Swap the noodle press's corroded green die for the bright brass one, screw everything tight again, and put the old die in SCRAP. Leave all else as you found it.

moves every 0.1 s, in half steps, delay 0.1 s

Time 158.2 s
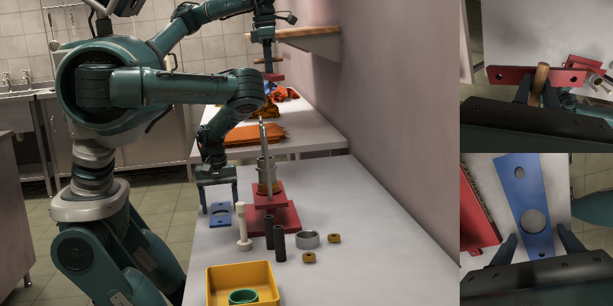C513 R480627608500600500400500500067e504538546 L525538657499600500502500400022e464493700

R500500500500500500460
R500500500500500500460
R500500500500500500490
R500500500500500500490
R500500500500500500490
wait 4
R499484498
R499464498
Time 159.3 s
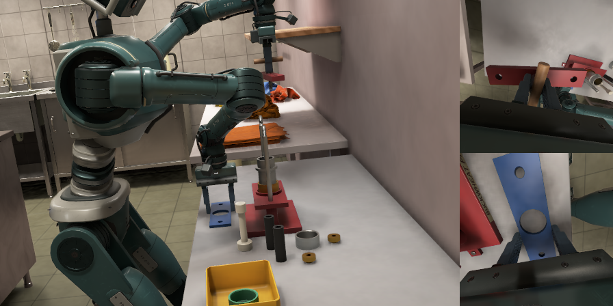C513 R480626608500600500400500500056e505537546 L525538657499600500502500400022e464493700

R500436500
R500412500
R501398498
R505394496
R509394495
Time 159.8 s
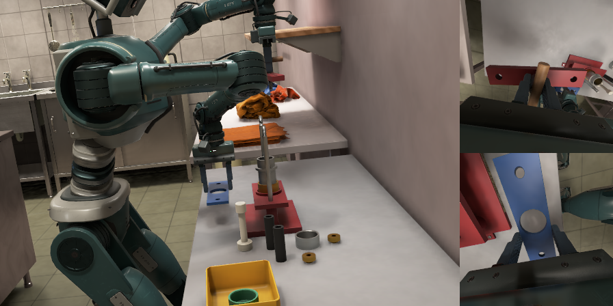C513 R480605607500600500400500500056e506523541 L525538657499600500502500400022e464493700

R510394493
R516394491
R522396488
R527398484
R533402478
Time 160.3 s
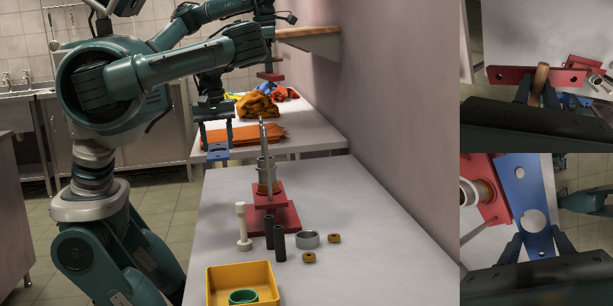C513 R485577605500600500400500499056e506509533 L525538657499600500502500400022e464493700

R546408473
R557418466
R569436458
R578456451
R580482451
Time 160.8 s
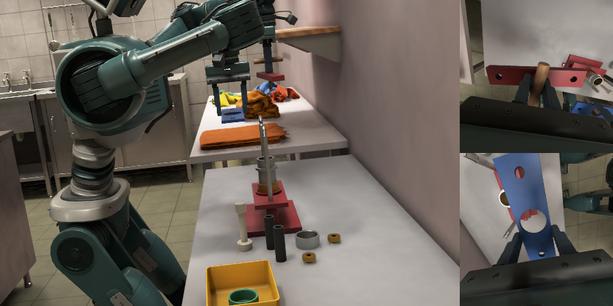C513 R500555596500600500400500499056e505502519 L525538657499600500502500400022e464493700

R571502457
R546518471
R521524486
R507516496
hold
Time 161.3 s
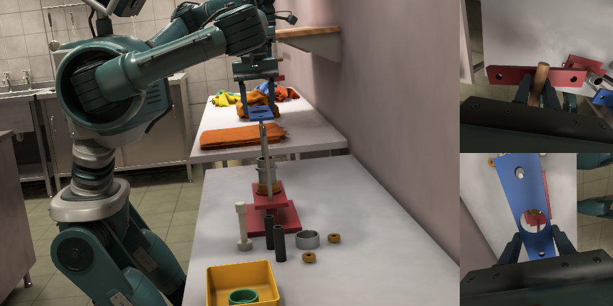C513 R513558588500600500400500499056e505506513 L525538657499600500502500400022e464493700

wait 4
R498498501
hold
hold
R500506500498502501500e499494504
R500514500
R500518500
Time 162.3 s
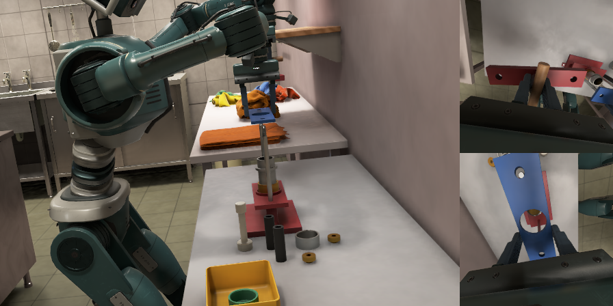C513 R513559588500600499400500500056e505505514 L525538657499600500502500400022e464493700

R500518500
R500512500
hold
hold
hold
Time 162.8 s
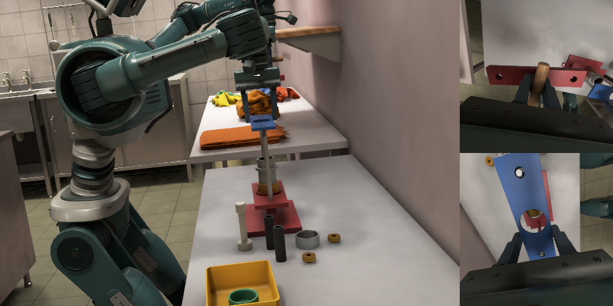C513 R513562588500600499400500500056e505507514 L525538657499600500502500400022e464493700

R500512500
R498528501
R498546499
R498558499
R498566499
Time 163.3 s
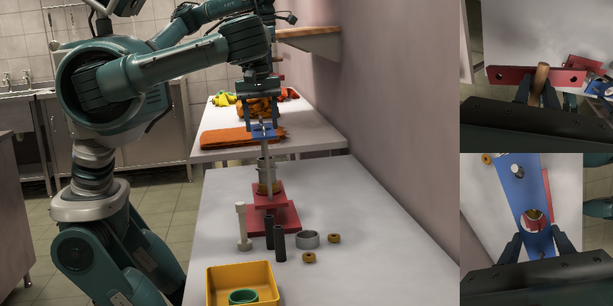C513 R513572588500600499400500500056e506512514 L525538657499600500502500400022e464493700

R498564501
R498552499
R498538499
R498528499
R498522501
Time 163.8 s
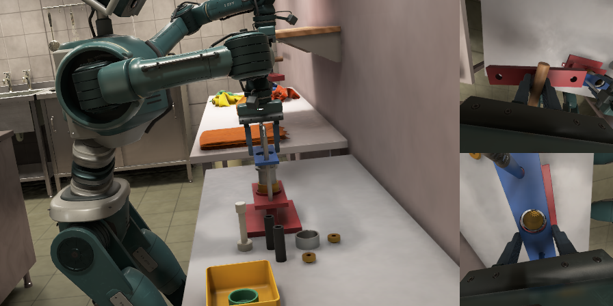C513 R513585588501600499400501500056e507518514 L525538657499600500502500400022e464493700

R498514499
hold
hold
hold
R497506497
R498498499
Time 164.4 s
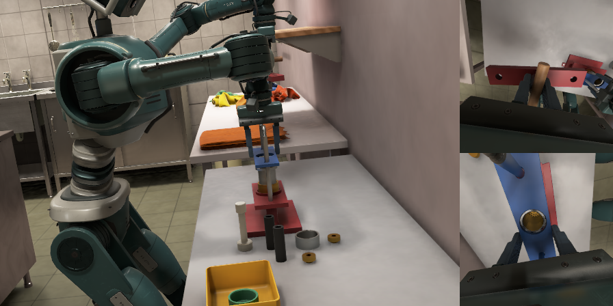C513 R513585588501600500400501500056e507518514 L525538657499600500502500400022e464493700

R498490499
R498484499
R498484499
hold
hold
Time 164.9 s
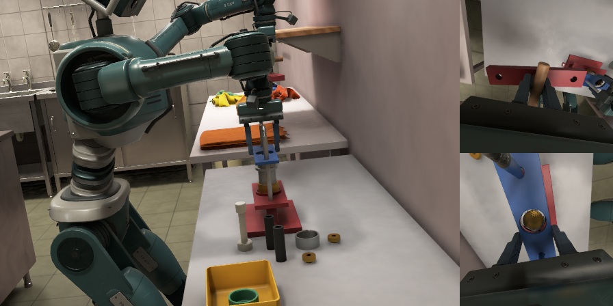C513 R513583588500600499400500500056e507518514 L525538657499600500502500400022e464493700

hold
R498504501
R497512503
R497516503
R496516501
R496512501
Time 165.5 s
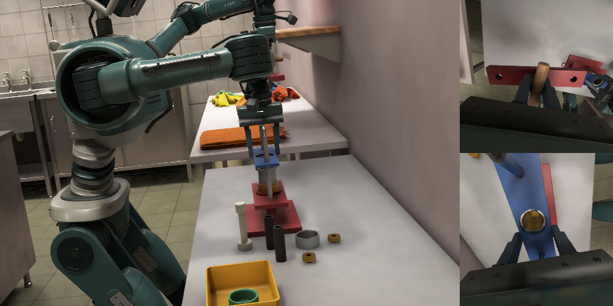C513 R513586588501600499400501500056e508519515 L525538657499600500502500400022e464493700

hold
hold
hold
R496504501
R496512501
R496516501
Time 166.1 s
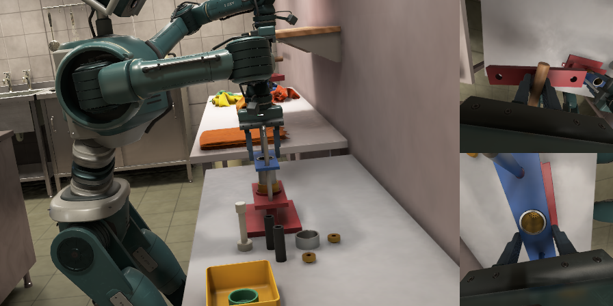C513 R513588588501600499400501500056e508520515 L525538657499600500502500400022e464493700

R496514501
R496508501
hold
hold
R496500501501500502516
hold
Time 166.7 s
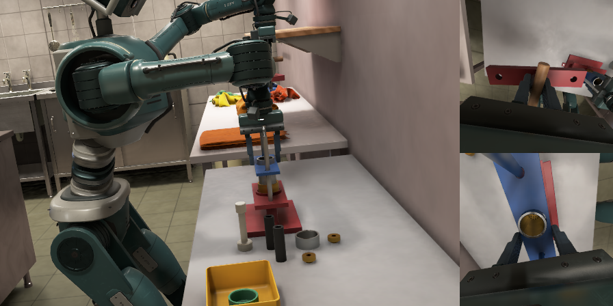C513 R513590588501600499400501500056e508521515 L525538657499600500502500400022e464493700

hold
hold
R501498498
R499484498
R498468499502498499500
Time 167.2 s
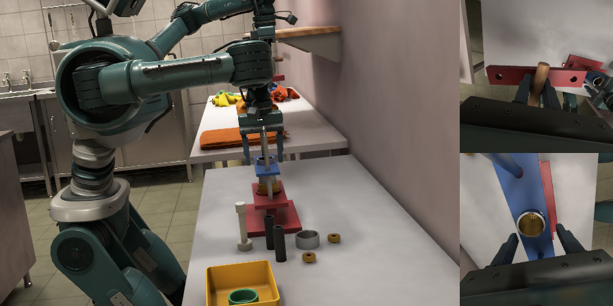C513 R513590588500600499400500500072e508521515 L525538657499600500502500400022e464493700

R482456488500488500500
R463452473500474500470
R440466455500454500500
R425484438500438500500e484482444
R423496426501426502500
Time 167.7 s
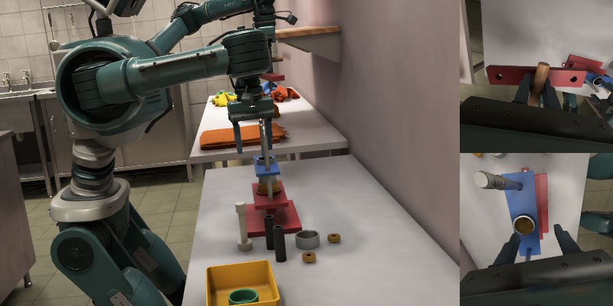C513 R503580581500600500403500474056e505515505 L525538657499600500502500400022e464493700

R435500414499420502500
R459500404499416502500
R484500397499416502500
R504508395501418502500
R517518398500422500500
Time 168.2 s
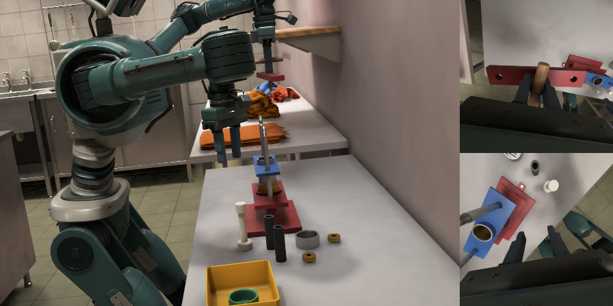C513 R492580556500600500447500415042e493517479 L525538657499600500502500400022e464493700

R520542416498430501500
R514560440498440501500e459524457
R510558468498458501500e483520482
R503542487500476500500
R499524496500490500500
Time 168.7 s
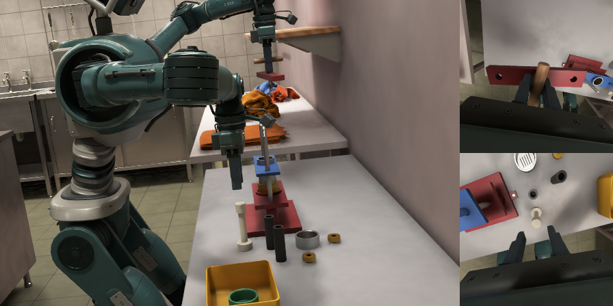C513 R496590540500600500495500400042e483522467 L525538657499600500502500400022e464492700

hold
hold
hold
hold
R501510502
R501524502500498500500
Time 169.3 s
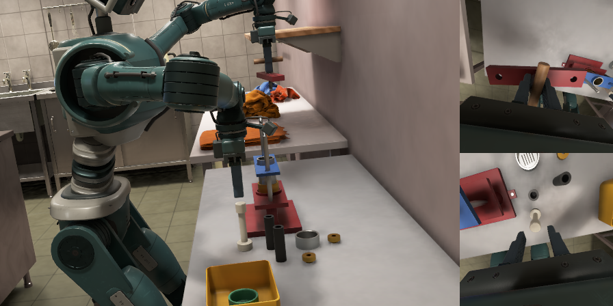C513 R496594539500600500500500400042e483524467 L525538657499600500502500400022e464492700

R500534500
R500538500
R500534500
R500526500
R499514498
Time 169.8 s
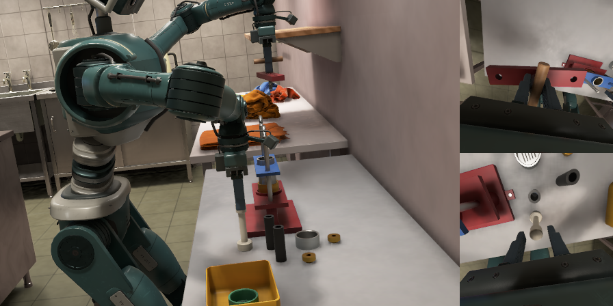C513 R496603539500600500501500400042e484529468 L525538657499600500502500400022e464492700

hold
hold
R500500500500500500460
R500500500500500500460
R500500500500500500460
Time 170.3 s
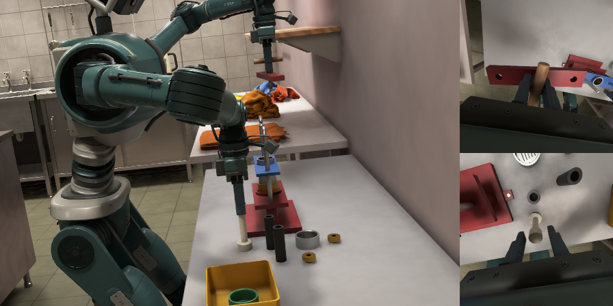C513 R496604539500600500501500400035e484529468 L525538657499600500502500400022e464492700

hold
hold
hold
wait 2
R500484500
R500464500
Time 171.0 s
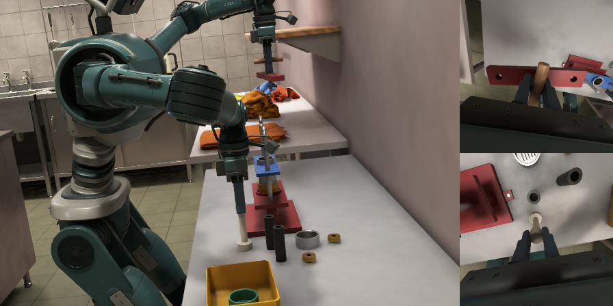C513 R496604539500600499501499400022e484529468 L525538657499600500502500400022e464492700

R500438500
R499416502
R497404505e495450495
R498398507e499446502 Le500500500
R497394513e502446506
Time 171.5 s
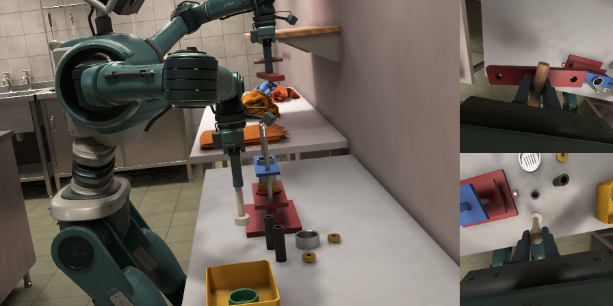C513 R496583540500600500501500400022e482518467 L525538657499600500502500400022e464493700

R497396519
R492404531500502500500
R488412547
R484440571
R485468589e553456587
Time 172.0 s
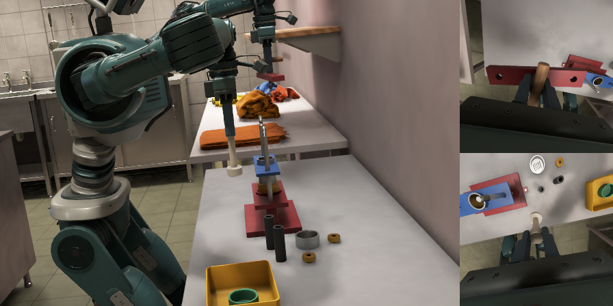C513 R493557549500600500500500400022e489504477 L525538657499600500502500400022e465493700

R503488599e554468597
R527498596e548484599
R554502583e537496581
R575504568
R579508553
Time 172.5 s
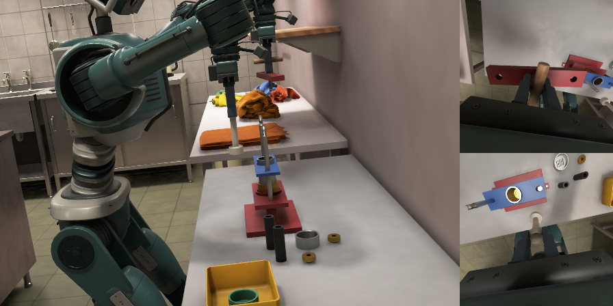C513 R498554572500600499500499400022e499499497 L525538658499600500502500400022e464492700

R573514540
R551520525
R528524511
R511516503
R504506499
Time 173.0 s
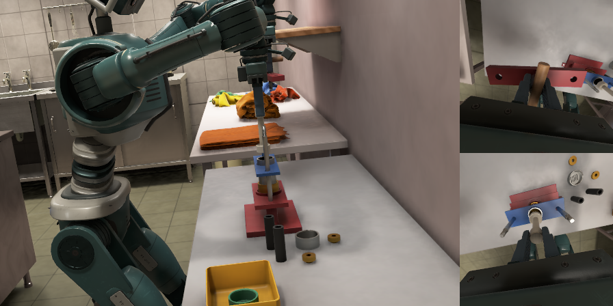C513 R513559582500600500500500400022e504504508 L525538657499600500502500400022e464492700

hold
hold
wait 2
R499510498
R499520498
R499524498
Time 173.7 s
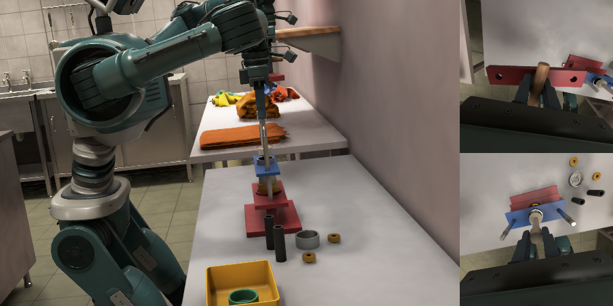C513 R514561582500600500500500400022e504505507 L525538657499600500502500400022e464493700

R498520499
R498512501
R500504500
hold
hold
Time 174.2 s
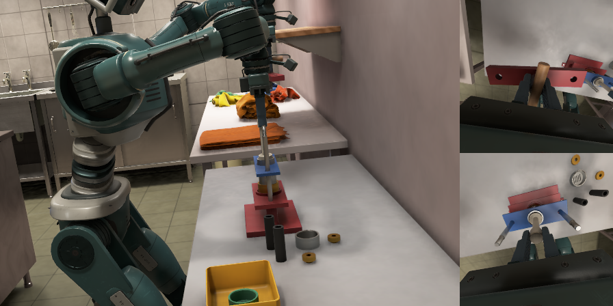C513 R514564582500600500500500400022e504506507 L525538657499600500502500400022e464492700

hold
R500516500
R500534500
R498554501
R498564499
R499558498
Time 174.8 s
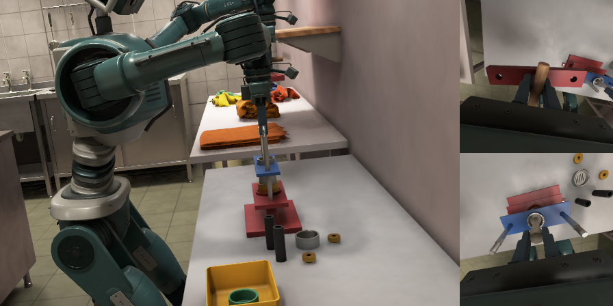C513 R514573582500600500500500400022e506512508 L525538657499600500502500400022e464492700

R500546500
R500534500e502510508
R500524500
R500512500
hold
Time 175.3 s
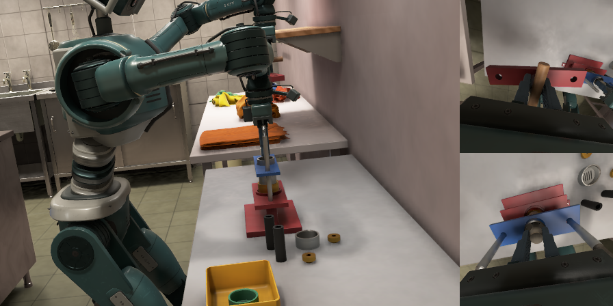C513 R514583582500600500500500400022e506515508 L525538658499600500502500400022e464493700

hold
hold
R498506499500498500516
hold
R500504500500500500500
hold
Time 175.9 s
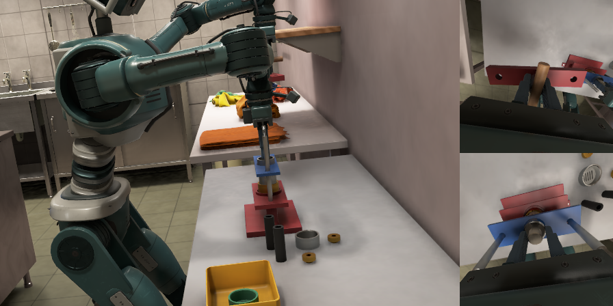C513 R513584582500600500501500400038e506515508 L525538657499600500502500400022e464493700

hold
hold
R500492500
R500478500
R508464500
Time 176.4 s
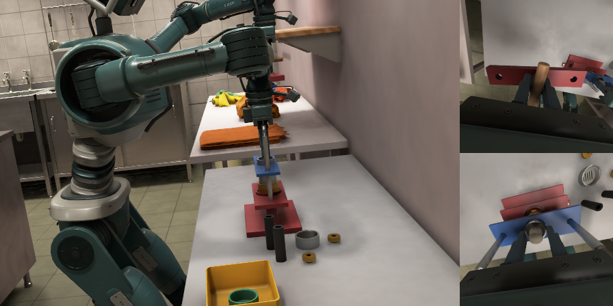C513 R514582582500600500500500400038e506514508 L525538657499600500502500400022e464493700

R525452499
R548458493
R572478482
R568492460
R536498428
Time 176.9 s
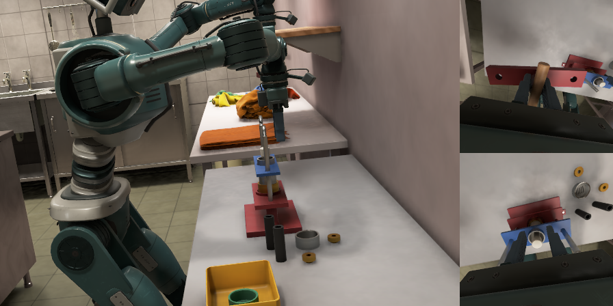C513 R527574577500600500500500400038e505512506 L525538658499600500502500400022e464493700

R505500405
R487500400
R479500402e456494410
R475500403
R471504402
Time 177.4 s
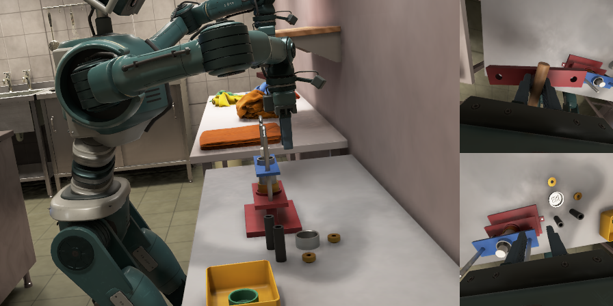C513 R524574551500600500500500400038e495512483 L525538658499600500502500400022e464493700

R471510402
R472522408
R473536412
R474554422
R480570435
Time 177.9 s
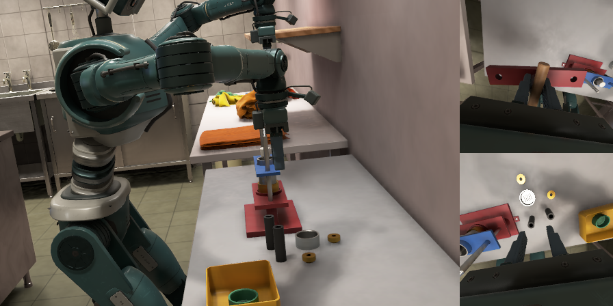C513 R517582527501600500500500400038e478518463 L525538657499600500502500400022e464493700

R485580454e471524477
R490582472
R496570485
R498552492
R499530498
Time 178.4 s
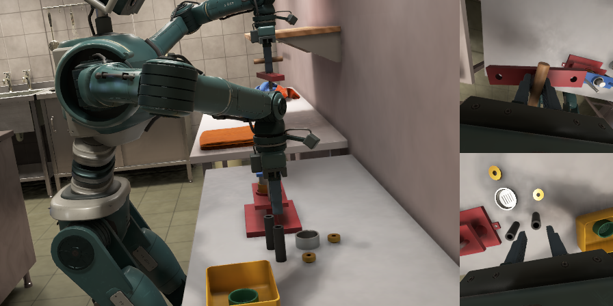C513 R515601519500600500500500400038e474525460 L525538657499600500502500400022e464493700

R500512500500500500500
hold
hold
R498510501
R498524501
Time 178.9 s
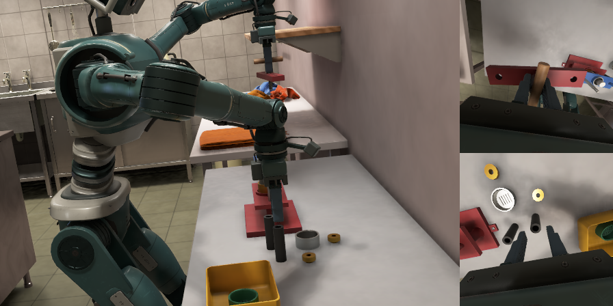C513 R515603519500600500500500400038e475525461 L525538657499600500502500400022e464493700

R498536501
R500540500
R500536500
R500526500502500499500
R498514501
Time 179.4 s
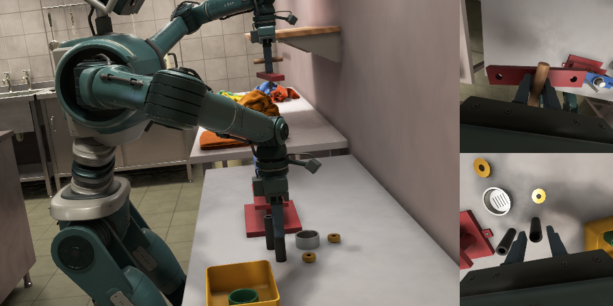C513 R515612520500600500500500400038e476529462 L525538657499600500502500400022e464493700

hold
hold
R499500498500500500462
hold
hold
hold
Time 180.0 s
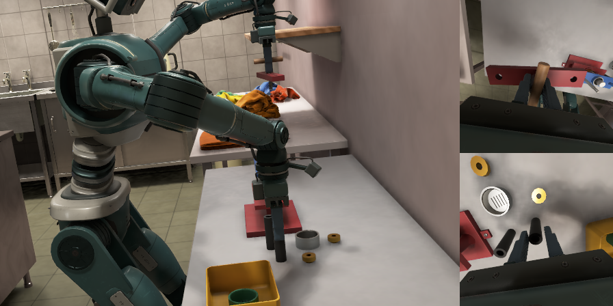C513 R515613519500600500500500400023e476530462 L525538657499600500502500400022e464493700

hold
hold
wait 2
R500484500
R500464500
R501438502
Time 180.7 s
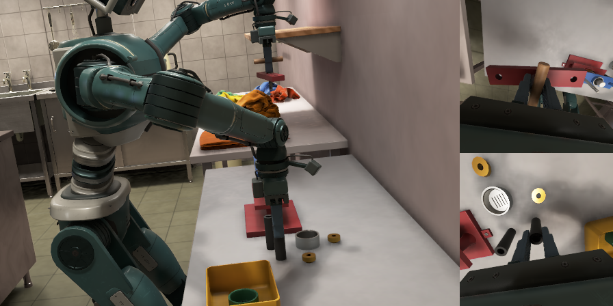C513 R515609519500600500500500400022e475528461 L525538657499600500502500400022e464493700

R501418504e492466492
R500404508e493458496
R499398513
R499398519
R501398525
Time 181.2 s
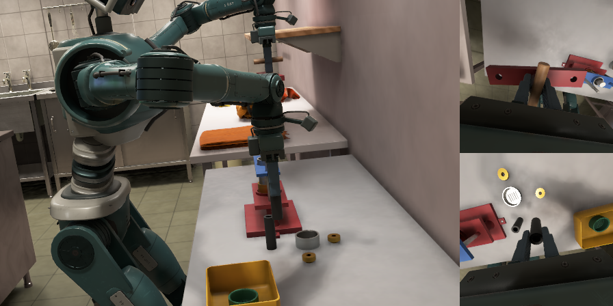C513 R515584522500600500500500400022e474519460 L525538657499600500502500400022e464492700

R499400534
R499404542
R499410550e532454535
R500416560e537450544
R501422570
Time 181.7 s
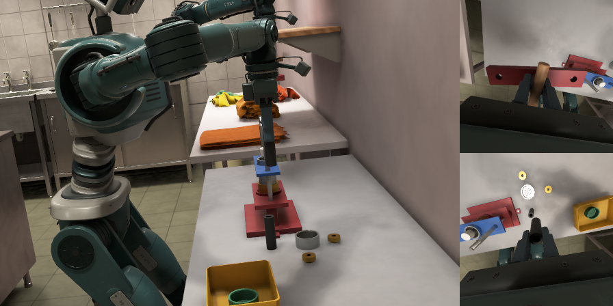C513 R515558535500600500501500400022e481507468 L525538657499600500502500400022e465492700

R499430577
R499442585500500500500
R499452592
R498460598e540460582
R499468600e535462588
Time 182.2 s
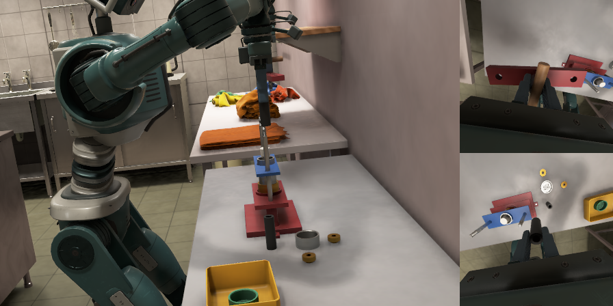C513 R514543558500600500501500400022e493496487 L525538657499600500502500400022e464493700

R497478602
R497486602
R498494604
R498500604
R498506596e511492590
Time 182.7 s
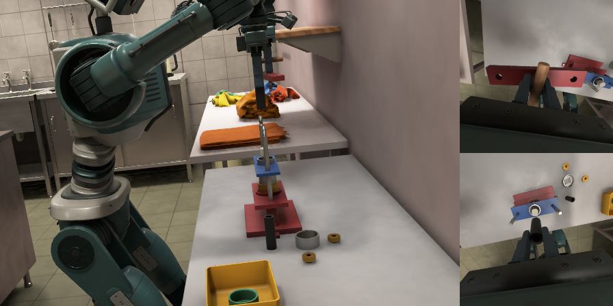C513 R514540587499600500501500400022e500492513 L525538657499600500502500400022e464493700

R498512582
R498518552
R499522527
R501514510
hold
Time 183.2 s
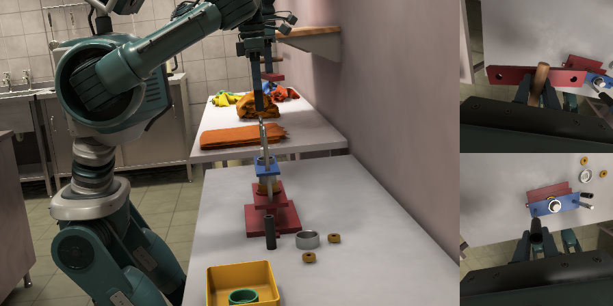C513 R513544600499600500501500400022e502492526 L525538657499600500502500400022e464493700

hold
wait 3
R501500498
hold
hold
hold
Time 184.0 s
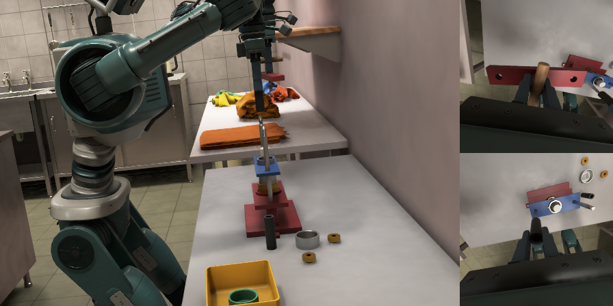C513 R514544600500600500501500400022e502493526 L525538657499600500502500400022e464493700

R498510501499500498500
R498520501
R498524501
R498522501
R498512501
